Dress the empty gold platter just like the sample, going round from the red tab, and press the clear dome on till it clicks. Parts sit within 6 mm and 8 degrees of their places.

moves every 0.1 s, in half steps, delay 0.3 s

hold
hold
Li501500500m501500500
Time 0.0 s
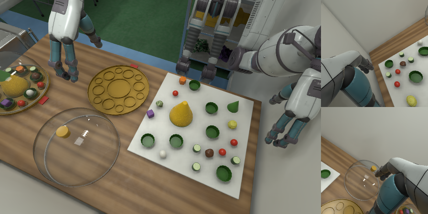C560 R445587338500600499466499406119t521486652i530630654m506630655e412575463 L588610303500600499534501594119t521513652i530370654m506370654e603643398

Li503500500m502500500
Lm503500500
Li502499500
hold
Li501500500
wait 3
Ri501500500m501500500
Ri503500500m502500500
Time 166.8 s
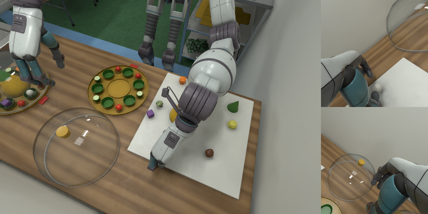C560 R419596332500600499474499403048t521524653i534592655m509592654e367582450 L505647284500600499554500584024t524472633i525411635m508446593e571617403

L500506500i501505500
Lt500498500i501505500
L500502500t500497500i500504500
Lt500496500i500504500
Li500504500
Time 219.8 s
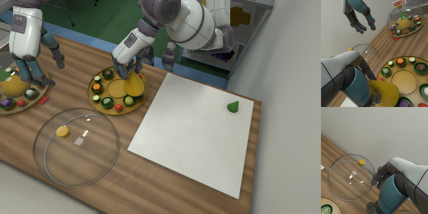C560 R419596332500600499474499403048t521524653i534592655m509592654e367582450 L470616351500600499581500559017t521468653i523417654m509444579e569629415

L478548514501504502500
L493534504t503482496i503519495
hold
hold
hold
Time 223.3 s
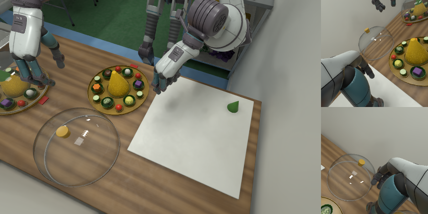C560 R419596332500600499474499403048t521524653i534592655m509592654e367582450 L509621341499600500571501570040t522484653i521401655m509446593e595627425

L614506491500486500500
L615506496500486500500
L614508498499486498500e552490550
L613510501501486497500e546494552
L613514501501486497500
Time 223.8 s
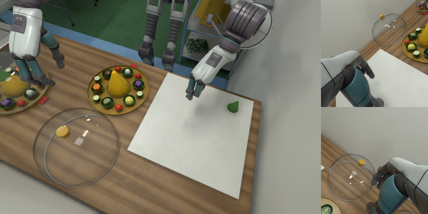C560 R419596332500600499474499403048t521524653i534592655m509592654e367582450 L538622337499600500562501578040t522484653i521401655m509446593e611625435

L613516501502486499500
L608522500500486500500
L601526497499488498500
L585534497499490498500
L556538496501492497500
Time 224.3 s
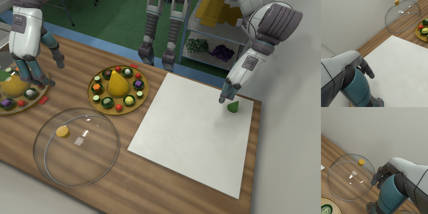C560 R419596332500600499474499403048t521524653i534592655m509592654e367582450 L566625337499600500552500585040t522484653i522401655m509446593e623623448

L527538498
L509522499
L502508499
hold
hold
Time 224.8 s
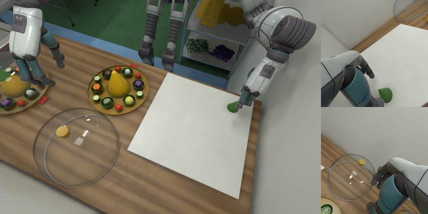C560 R419596332500600499474499403048t521524653i534592655m509592654e367582450 L581633336500600500546500589040t521484653i521401655m509446593e627623457

L500516500t500499500i500501500e490512506
L500534500t500496500i500504500
L499548503t500495500i500505500
L499550503t500495500i500505500
L498546501t500496500i500505500
L500538500t500497500i501505500
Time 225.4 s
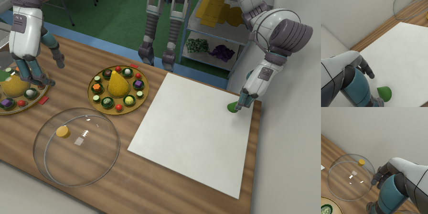C560 R419596332500600499474499403048t521524653i534592655m509592654e367582450 L582637336500600500546500589038t521482653i522402655m509446593e626625459

L502524499498500501500t500497500i501505500
L500516500t500496500i501505500
L500508500t500496500i500505500
Lt500496500i500505500
Lt500496500i500505500
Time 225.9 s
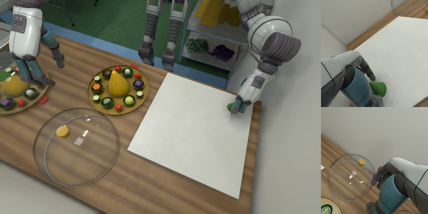C560 R419596332500600499474499403048t521524653i534592655m509592654e367582450 L582647337500600500546500589028t521476653i522411655m509446593e624628462

Lt500496500i501505500
Lt500498499i500503499m500500499
Lt500495499i501505498m500500496
hold
L500494500t501494499i501505499m500500496
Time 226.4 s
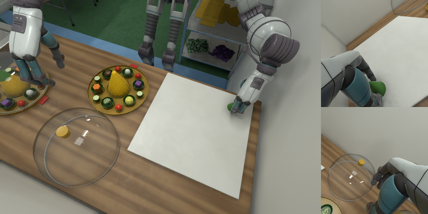C560 R419596332500600499474499403048t521524653i534592655m509592654e367582450 L581648337500600499546501589021t521472653i523416655m509446593e623628463

R501500497 L498482501m500500496
R502500492500498500500 L483464503500502500500m500500496
R503500486500496500500 L458452507500506500500i500506499m500500496
R505502481500494500500 L429446510500508500500
R506502475500494500500 L408448514500510500500m500500497e483500461
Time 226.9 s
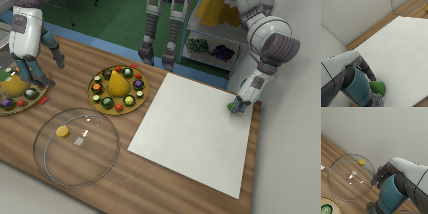C560 R419596332500600499474499403048t521524653i534592655m509592654e368582450 L581647337500600499546501589020t522472653i523417654m509446587e624628462

R509504469500492500500 L396456517502512499500e477504458
R509504462500492500500 L391462517503514501500e471504457
R511502456500490500500 L391466517501514502500m500499499e470504455
R514502454498488501500 L389468518501514502500e465506454
R516504453498488501500 L389472521501514502500e461508451
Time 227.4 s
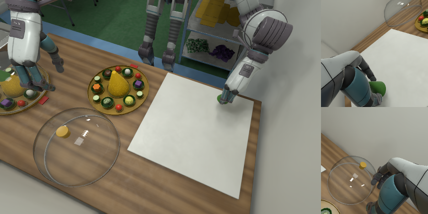C560 R420596327500600500479500402048t521524653i534592655m509592654e370581447 L564635340500600499552500585020t522472653i523417655m509445582e622627455

R515502451497488499500 L389468518499514503500e454506448
R512504451499488498500 L389472518501516502500e450508449
R512504451499488498500 L387472518500516500500e443508448
R512502451498488501500 L387474518500514500500e438508449
R513506452498488501500 L388478519501514502500e437508450
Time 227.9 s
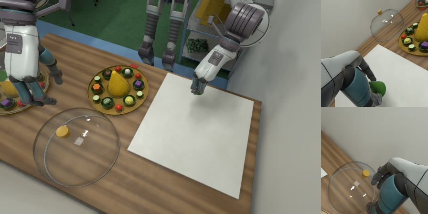C560 R424597316500600500488500401048t521524653i534592655m509592654e377578440 L536626345500600500562500578020t522472653i523417655m509445581e613628443

R513508452498488501500 L388478519501514502500e432508450
R513506452497488499500 L388476519499514503500e428506450
R512508455497490499500 L388476519499514503500e424504453
R511514460497492499500 L388480519501514502500e421502455
R510514466498492501500e519476481 L387482518500514500500e416500458
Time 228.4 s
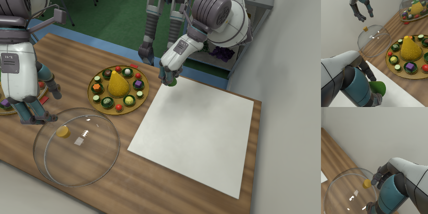C560 R427598303500600500499500400048t521524653i534592655m509592654e385574432 L508620350501600500572500570020t522472653i523417655m509445581e597629430

R507514470500492500500e511466487 L387484518500514500500
R504516476e504468488 L386488520499514503500
R504520484497496499500e502482492 L386490520499514503500
R502520492e499494498 L394500518500514500500
R501516497 L406508515500512500500
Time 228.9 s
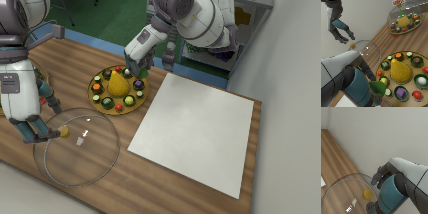C560 R429601293500600500507500400048t521524653i534592655m509592654e392569426 L480615354501600500580500561020t522472653i523417655m509445581e577630418

R500516500 L432520511499508503500
R500514500500500500500 L463528509499504503500
L488524503
R503502501 L498514501
hold
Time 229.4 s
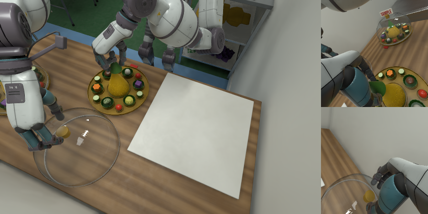C560 R430606291500600499509499400048t521524653i534592655m509592654e393567426 L455616359501600500586500552020t522472653i523417655m509445581e559629413

hold
hold
L498518501t500496499i500504499
L499534503t500499500i500501500
L499544503t500501500i500499500
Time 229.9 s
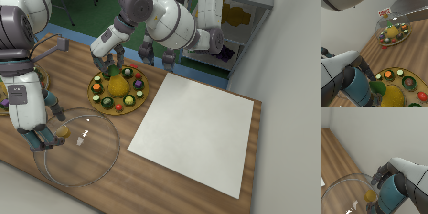C560 R430607291500600499509499400048t521524653i534592655m509592654e393567426 L453619359500600499586500551020t522472653i523417655m509445581e558630415

L500538500
L500532500t500501500i500499500
L503522501t500501500i500499500
L500510500t500503500i499497500
Lt500505500i499492500m500501503
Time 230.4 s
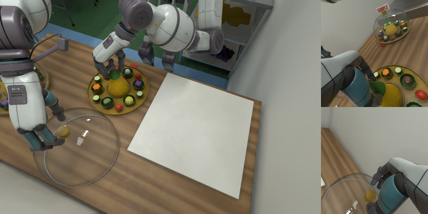C560 R430607291500600499509499400048t521524653i534592655m509592654e393567426 L453626360500600500586500551022t522473653i523416655m509445581e560633418

Lm500501507
Lt500502500m500501509
Lm499500507
R501508502t500503500i500496500m500497500 L500494500
R502520503t500505500i500495500m500495500 L500482500t500499500m500500502
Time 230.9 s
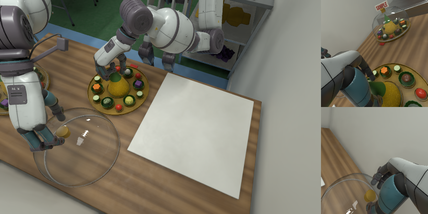C560 R430607291500600499509499400048t521524653i534592655m509592654e393567426 L453629360500600499586501551030t521477653i522409655m509446585e561634419

R500528504i500495500m500495500 L510462496
R500526504t500504500i500495500m500495500 L526444493m500500501
R501518502t500504500i500495500m500495500 L552436489500496500500
Rt500504500i500495500m500495500 L579446487500494500500
R503504501t500504500i500501500m500495500 L601458481500492500500
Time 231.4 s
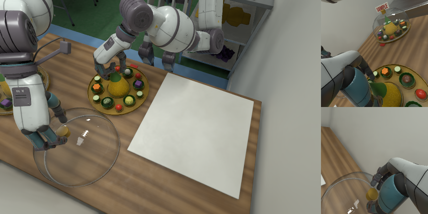C560 R430610292500600499509499400040t522528653i534588655m509588654e392569426 L454626360500600499586501551030t521477653i522407655m509446592e561633418

Rt500504500i500502500m500495500 L609470478502492499500
Rt500504500m500495500 L609476478502490499500e567490510
Rt500501500m501500500 L609482478502490499500e569492517
Rt500505499i500497500m500498499 L609486478502490499500e573492519
Rt500510497i499494499m500495498 L611490479502492499500e576488521
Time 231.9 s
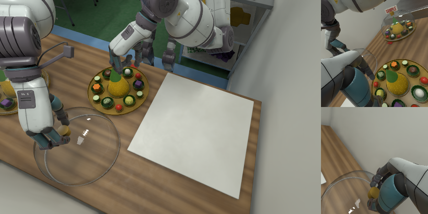C560 R430612292500600499509499400029t522533653i534585655m509580655e392570427 L473613356499600499583501556030t521477653i522407655m508446592e573628416

R500500500t501515496i499492498m499492497 L607496479502492499500e572488526
L601504481499492498500e566490532
Rt500510498 L579516484499492498500
Rt500509498m500494498 L550528490
L525528494
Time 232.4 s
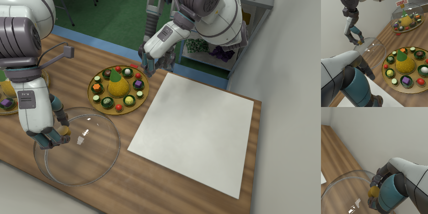C560 R430613292500600499509499400022t522538652i533581654m509579654e392571427 L500610350499600500578501562030t521477653i522407655m508446592e591626421

hold
hold
hold
L501500502
R500498500
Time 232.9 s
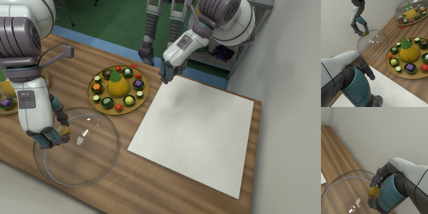C560 R430613292500600499509499400021t522538653i533581654m509578654e392570427 L512615348499600499576501565030t521477653i522407655m508446592e600627427

R500488500
R501470502
R501442506
R505418516
R511404533
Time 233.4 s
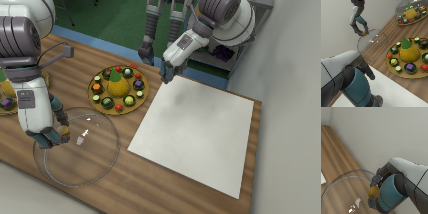C560 R430612292500600499509499400021t522538653i533581654m509578654e392570427 L513615348500600499576501565030t521477653i522407655m508446592e600626428

R516402553t499509498e463472516
R522410571t499511497m500493497e455482523
R527420582t500512497i500495499m500492497
R529432590t501514496i499494499
R530436594
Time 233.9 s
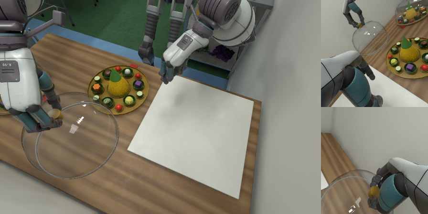C560 R432593298499600499509499400021t522538653i533581654m509578654e386563428 L513615348500600499576501565030t521477653i522407655m508446592e600626428

R533446600t501515496i499493499m499491497
R535452603i499493498
R535460607e467498527
R535468607
R536486609
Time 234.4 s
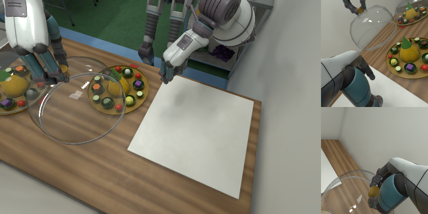C560 R440576320499600498509498400021t522538653i533580654m509578654e374560436 L513615348500600499576501565030t521477653i522407655m508446592e600627427

R536504609
R533538600
R528568584
R520594560e488560533
R511604538
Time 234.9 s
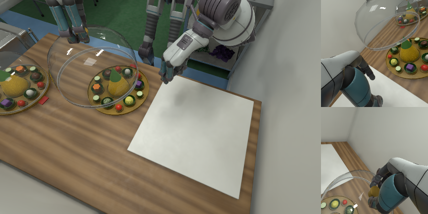C560 R449570347499600498509498400020t522538653i533580654m508577654e365560444 L513615348500600499576501565030t521477653i522407655m508446592e600627427

R507600519
R504586510t499509497i500496499m500494497
R502560503502500499500t500511497m500493497
R501544502t500513497i499495499m500492497
R500522500t500515496i499494499m500491497
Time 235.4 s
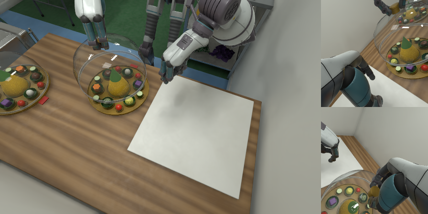C560 R453591361499600499509499400020t522538653i533580654m508577654e362573452 L513615348500600499576501565030t521477653i522407655m508446592e600626428

hold
Ri499493498
hold
hold
R501516497
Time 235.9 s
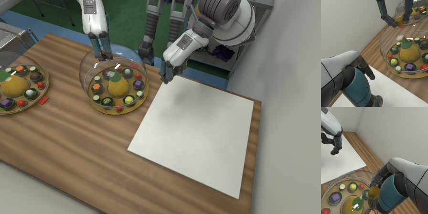C560 R453601361500600500509500400020t522538653i534580654m508577654e362578455 L513615348500600499576501565030t521477653i522407655m508446592e600626428

R501532495
R502544496
R501540497
R500534500
R500524500
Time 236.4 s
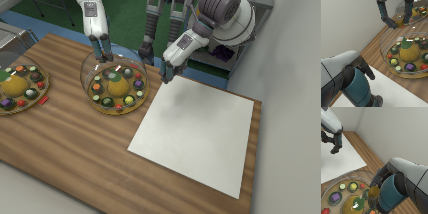C560 R453604361500600500509500400020t521538653i534580654m509577654e362579455 L513615348500600499576501565030t521477653i522407655m508446592e600626428

R501516502
R500510500
hold
hold
R500502500
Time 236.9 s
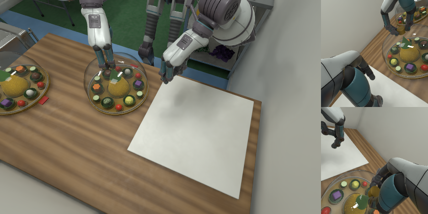C560 R454611360500600500509500400020t521538653i534580654m509577654e362582457 L513615348500600499576501565030t521477653i522407655m508446592e600626428

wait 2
R500508500
R500516500
R500520500
R500524500
R499526498
R499528498t502515496m500492497
hold
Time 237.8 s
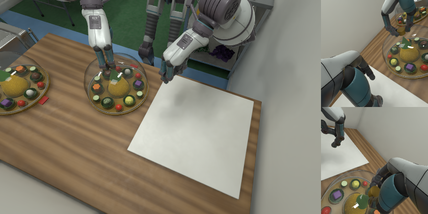C560 R454612361500600499509499400020t521538652i534579654m509577654e362583457 L513615348500600499576501565030t521477653i522407655m508446592e600626428

hold
R500516500
R500504500
R500498500
R500494500
L500498500
hold
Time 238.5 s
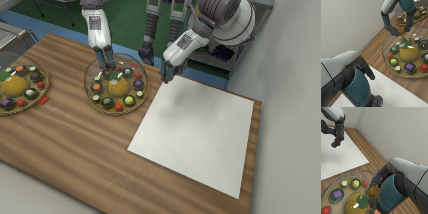C560 R454612361500600500509500400020t522538652i534579654m509577654e362583457 L513615348500600499576501565030t521477653i522407655m508446592e600626428

hold
R502494499
hold
R500496500t500508498i499497499m500496498
Rt499500500i500499500m500499500
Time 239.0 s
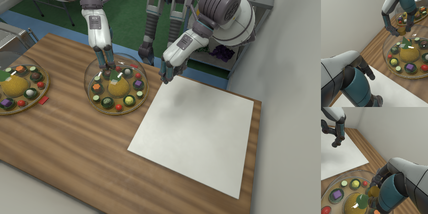C560 R454612360500600500509500400020t522538653i534580654m509577654e362582457 L513615348500600499576501565030t521477653i522407655m508446592e600626427

R500498500t500499500i500501500m500501500
R500500500
Rt500500499i500501500m500501500
Rt500499500m500501500
Rt500495500i500505500m500506500
Rt499490500i500510500m500512499
Rt499488500i500512500m500514499
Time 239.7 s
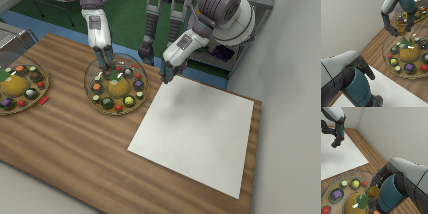C560 R454612360500600499509500400025t522535653i534582654m509579655e362582457 L513615348500600499576501565030t521477653i522407655m508446592e600626428

Rt500489500i500511500m500512500
Rt500492500i500508500m500508500
Ri500504500
Ri500501500
hold
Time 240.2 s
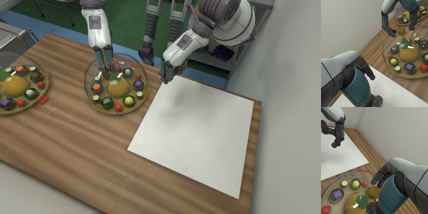C560 R454612360500600499509499400054t521522653i534596655m509596654e362582457 L513615348500600499576501565030t521477653i522407655m508446592e600626428

R500490500e501502497
R497476502e498496497
R485458509500496500500
R468444520500492500500
R444444534500488500500
R423452547500484500500
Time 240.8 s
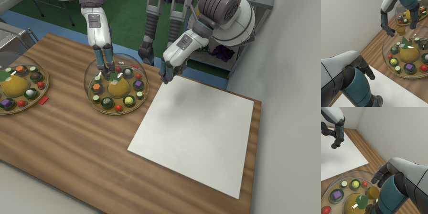C560 R453610360500600500509500400060t521518653i534599655m509598654e362582456 L513615348500600499576501565030t521477653i522407655m508446592e600627427

R410462552500482500500
R410470555502482499500
R415478552502484499500
R423486547502484499500
R442500535502488499500
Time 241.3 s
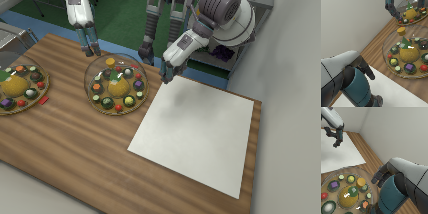C560 R439598369499600499520499402060t521518653i534599655m509598654e350574469 L513615348500600499576501565030t521477653i522407655m508446592e600627427

R462512523503492501500
R482514509
hold
hold
hold
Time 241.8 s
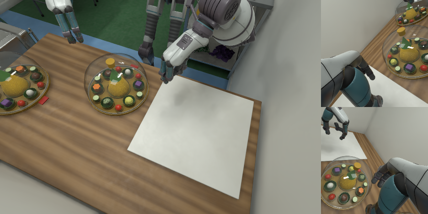C560 R423595380500600499531499405060t521518653i534599655m509598654e340570487 L512615348500600499576501565030t521477653i522407655m508446592e600627427

hold
hold
hold
hold
hold
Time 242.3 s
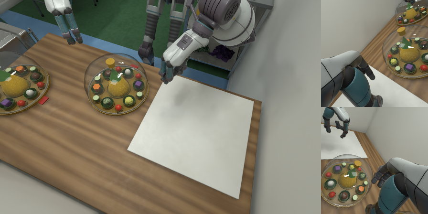C560 R422596380499600500531500405060t521518653i534599655m509598654e339570488 L513615348500600499576501565030t521477653i522407655m508446592e600627427

hold
hold
hold
hold
hold
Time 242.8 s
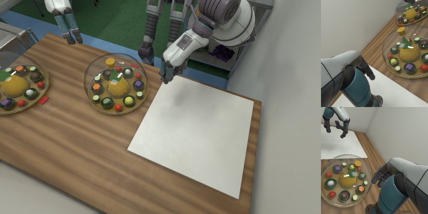C560 R422596380499600500531500405060t521518653i534599655m509598654e339570488 L513615348500600499576501565030t521477653i522407655m508446592e600627427

done
